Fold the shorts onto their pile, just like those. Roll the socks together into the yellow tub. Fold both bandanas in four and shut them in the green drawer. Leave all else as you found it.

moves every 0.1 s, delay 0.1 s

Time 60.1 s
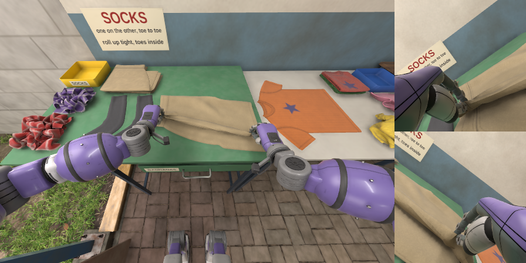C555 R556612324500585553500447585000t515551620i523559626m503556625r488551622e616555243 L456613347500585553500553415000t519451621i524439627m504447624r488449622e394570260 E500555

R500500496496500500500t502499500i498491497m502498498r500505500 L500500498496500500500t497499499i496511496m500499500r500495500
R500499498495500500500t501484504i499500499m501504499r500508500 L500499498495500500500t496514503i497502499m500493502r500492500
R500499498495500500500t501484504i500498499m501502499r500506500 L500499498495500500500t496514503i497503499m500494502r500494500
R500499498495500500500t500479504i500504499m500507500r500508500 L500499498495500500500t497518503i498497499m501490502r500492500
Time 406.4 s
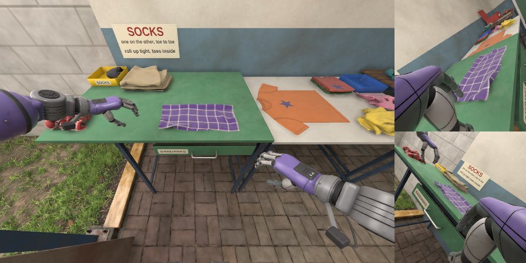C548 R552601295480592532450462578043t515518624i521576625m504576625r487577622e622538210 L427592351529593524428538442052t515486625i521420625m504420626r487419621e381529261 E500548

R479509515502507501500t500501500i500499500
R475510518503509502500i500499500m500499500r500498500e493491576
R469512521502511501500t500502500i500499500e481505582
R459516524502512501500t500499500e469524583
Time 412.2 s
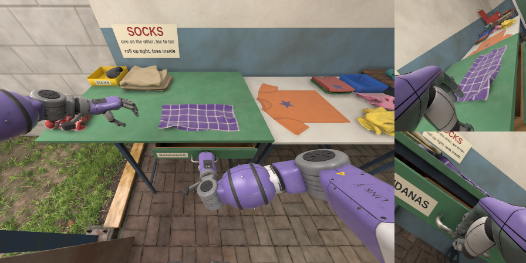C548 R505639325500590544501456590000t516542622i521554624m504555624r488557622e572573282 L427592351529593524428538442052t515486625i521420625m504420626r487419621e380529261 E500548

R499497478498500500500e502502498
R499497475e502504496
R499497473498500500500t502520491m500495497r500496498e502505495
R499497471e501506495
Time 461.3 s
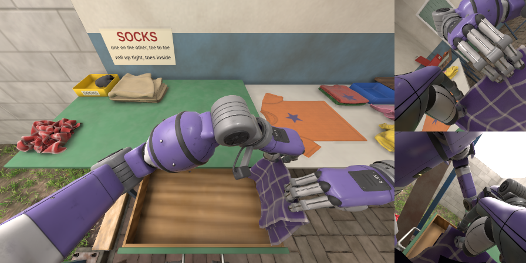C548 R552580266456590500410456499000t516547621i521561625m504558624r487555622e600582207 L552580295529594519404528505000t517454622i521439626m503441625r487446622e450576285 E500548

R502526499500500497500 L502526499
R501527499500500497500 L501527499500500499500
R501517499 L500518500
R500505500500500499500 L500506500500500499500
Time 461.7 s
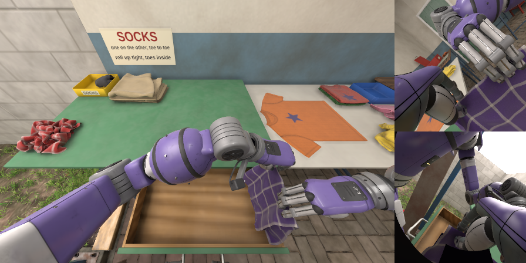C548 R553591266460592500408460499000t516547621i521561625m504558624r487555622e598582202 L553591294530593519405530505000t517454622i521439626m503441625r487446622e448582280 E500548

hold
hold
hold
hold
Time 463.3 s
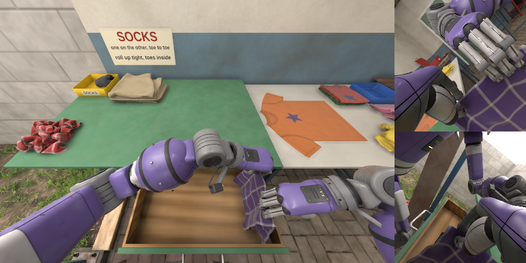C548 R544599267469595500405469500000t516547621i521561625m504558624r487555622e597584203 L544599296534592518406534507000t517454622i521439626m503441625r487446622e437585275 E500548

R480518501500500496500 L481519501500500498500
R479520501500500495500 L480521501499500498500
R478520501500500495500 L478522502500500498500
R478520501500500496500e487512505 L477522502500501498500
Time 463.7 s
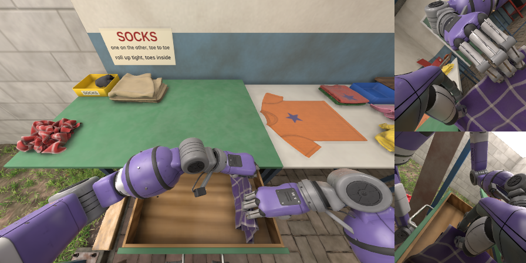C548 R536607268476597500403476500000t516547621i521561625m504558624r487555622e594587205 L536607296537591518407537507000t517454622i521439626m503441625r487446622e427587270 E500548

R479520501501500496500e485512504 L479521501500501498500
R479520501501500496500 L480521501500500498500
R480519501500500495500 L480520501500500498500
R481518501500500495500 L480519501500501498500
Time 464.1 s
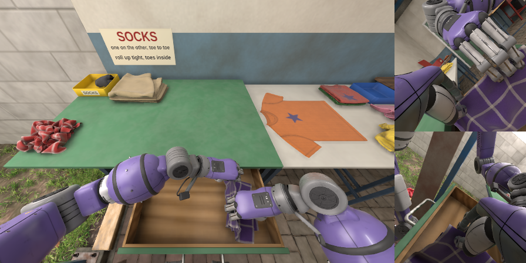C548 R527617268482598500402482500000t516547621i521561625m504558624r487555622e589592207 L527617297540590518409540508000t517454622i521439626m503441625r487446622e417586265 E500548

R480518501500500496500 L481519501500501498500
R480517500500500496500 L482519500500500498500
R481517500501500496500 L482518500500500497500
R483516500501500496500 L482517500
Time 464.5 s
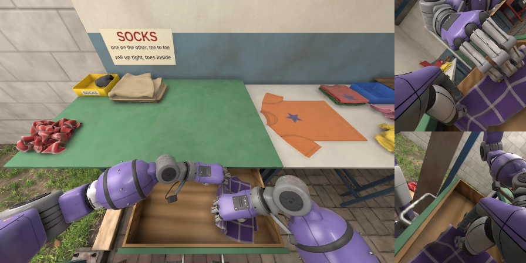C548 R518625268489599499401489500000t516547621i521561625m504558624r487555622e583596210 L518625297543588518410543509000t517454622i521439626m503441625r487446622e410585261 E500548

R483515500500500496500e483508502 L483516500500501498500
R484514500500500495500e482508502 L484515500500501498500
R485513500500500496500e485507503 L486513500500500498500
R486511499500500497500 L487512500500500498500
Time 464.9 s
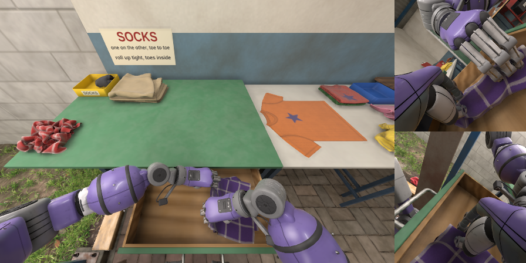C548 R511632269496600500400496500000t516547621i521561625m504558624r487555622e575600212 L511632297547587517412546509000t517454622i521439626m503441625r487446622e406584257 E500548

R487510499500500496500 L487511500
R488509500500500496500 L488510500500501499500
R489508500500500496500 L489509500
R490507500501500497500 L491507499500500499500
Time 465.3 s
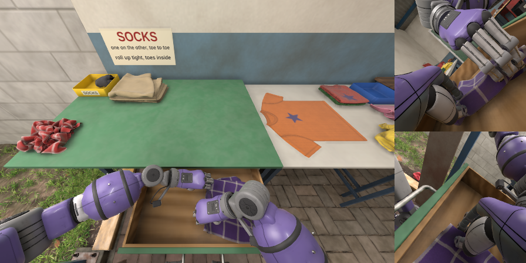C548 R506637269502600500400502500000t516547621i521561625m504558624r487555622e570602214 L505637297549586517413548510000t517454622i521439626m503441625r487446622e405586252 E500548

R494504500501500498500 L494504499
L498502499500500499500
hold
L501500500
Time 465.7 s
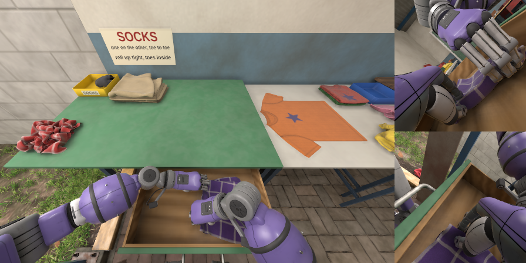C548 R503638269506600501400506500000t516547621i521561625m504558624r487555622e568603215 L503639297550585517414549510000t517454622i521439626m503441625r487446622e404587250 E500548

hold
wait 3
Ri499484494 L500499500
Rt501510496i499488496m501496499r500501500 L500498500500500501500t499495498i499509497m501504498r500499500
R499499500t499494501i499497499m500502500r500506500 L499497500500500502500t498508501i499502498m501498499r500493500
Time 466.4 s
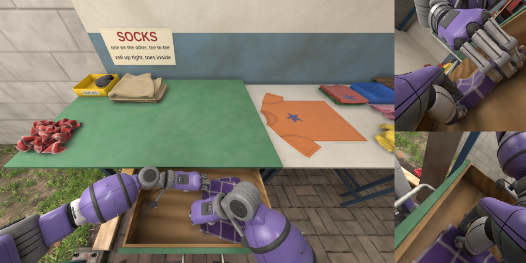C548 R503638269505600501400505500000t516547621i521561625m504558624r487555622e568603215 L503638297550585517414549510000t517454622i521439626m503441625r487446622e404587250 E500548

Rt499487503i499500500m500503501 L499497501t498511502i500501499m500499500
R498499500t499479503i500507500m500509501r500509500 L498497501500500501500t498517502i500493500m500493500r500491499
R498499500t499488503i500504501m500503501r500503500 L498498500t499509502i500496501m500497501r500496500
R497499500t500490501i500507500m500506500r500506500 L497498500500499501500t500509501i500493501m500493501r500493500e496495504
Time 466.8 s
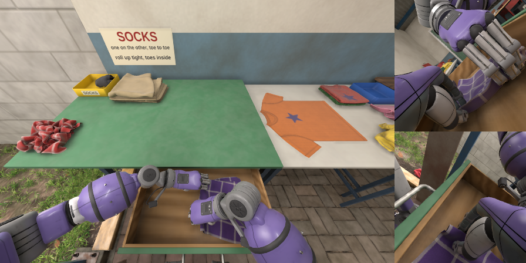C548 R502638268505600501400505500012t515535624i521562625m504562625r487562622e568603215 L503637297549586517413548510012t515466624i521439625m504439625r487438622e403585251 E500548

R496500500t500498500i500502500m500502500r500503500 L497499500t500503500i500498500m500498500r500497500
R494500500500500501500t500494500i500507500m500507500r500508500 L494499500500500502500t500507500i500493500m500493500r500493500
R490500500t500499500i500501500m500501500r500502500 L491499500t500501500i500499500m500499500r500499500
R485500501500500502500t500494500i500506500m500506500r500506500 L486499501500500502500t500505500i500494500m500495500r500495500
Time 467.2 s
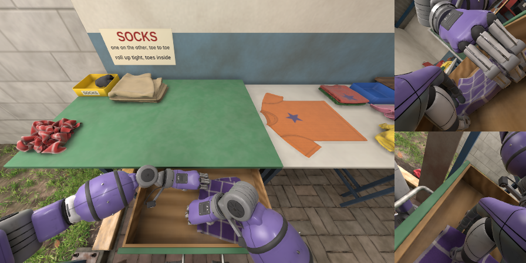C548 R501638268505600501400505500027t515526624i521568625m504568625r487568622e566603215 L501637297547587517412546509026t515474624i521433625m504433625r487432622e401583252 E500548

R481500501t500498500i500501500m500501500r500501500 L482500500t500502500i500498500m500498500r500498500
R479500501500500502500t500495500i500505500m500505500r500505500 L479500501500499502500t500506500i500494500m500494500r500494500
R479499501500500502500t500498500i500501500m500501500r500501500 L478500501t500502500i500499500m500498500r500499500
R482499501500500502500t500497500i500503500m500503500r500503500 L479500501499500502500t501503500i500497500m500497500r500497500
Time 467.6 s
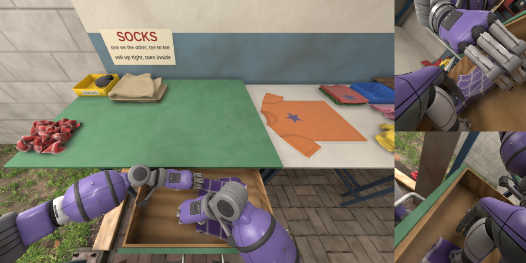C548 R493638269502600500400502500036t515522625i521572625m504572625r487573622e561605217 L493636297544588518410543509036t514478624i521428626m504428626r487427622e397581249 E500548

R485499501500501502500 L480499501
R490495500500501502500t500498500i500502500m500502500r500502500e497501503 L483494499499499502500t500503500i500498500m500498500r500497500
R494489500500501502500t500498500e501500505 L484489497499497502500t500502500i500498500
R496481501500502503500i500502500m500502500r500502500e506499511 L486481495499497502500t500502500m500498500
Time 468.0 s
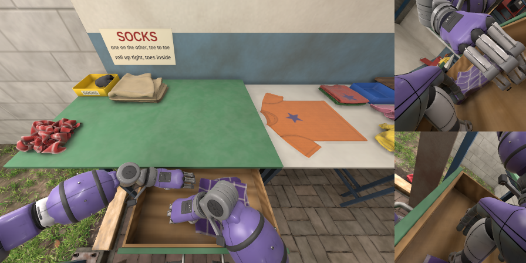C548 R486637269500600500400500501041t515519625i521575625m504575626r487576622e557606218 L485635297542589517409541507042t515481624i521425626m504425626r487424622e392577247 E500548

R496475502500502503500t500498500e506499514 L486475493498497502500t500502500i500498500r500498500
R498472503500502502500i500502500m500502500 L485472494498497502500
R499471504500502502500t500498500r500502500 L484471496498496502500t500502500m500499500
R502471505500504503500 L482472499497494502500i500499500
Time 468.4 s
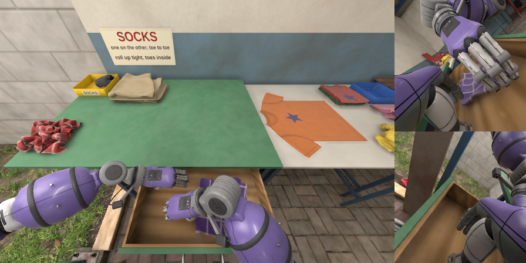C548 R485627270496600501400496504045t514517624i521577625m504577626r487577622e559606223 L478626295538591517408538502046t515483624i521423626m504423626r487422622e385568244 E500548

R506472508500506504500i500501500m500501500 L480472501496492502500i500499500m500499500r500499500
R511473511500507504500 L479471503495490502500
R516472515501507504500t501499500i500501500m500501500r500501500 L477469504495490502500t500501500i500499500m500499500r500499500
R520471519501507504500i500501500 L475469505495490502500
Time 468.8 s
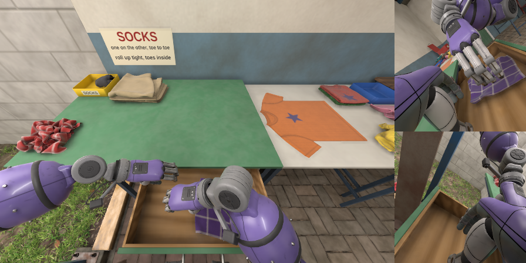C548 R487614273491600501401491512048t514516625i521578625m504578626r487579622e558606226 L469613295533593516407535489048t515485624i521422626m504422626r487421622e378555241 E500548

R523471522501507504500t500498500i500501500m500501500e504498515 L474469505495490502500t500501500i500499500m500499500r500499500
R525472524501507504500i500501500e504498518 L472469506495489502500t500501500i500499500
R526473525500506504500i500501500m500501500r500501500e506496520 L471471507495490502500t500501500i500499500m500498500r500499500
R527474526500506504500i500501500e517492524 L470474508495490501500t500501500i500499500m500499500
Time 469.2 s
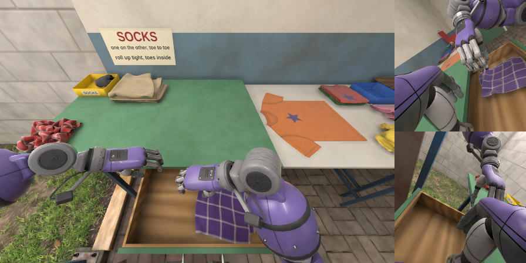C548 R496602283485599504404484522050t515514625i521579625m504579626r487580622e560605233 L457599297527595514409530472050t515486624i521421626m504421626r487420622e373540235 E500548

R526476526501507503500e524489523 L470477508495490501500
R525478527501509503500e519490521 L469480508497489502500
R525479528501510502500e511492519 L467482509498488502500
R526481529501510502500 L465483511498487502500
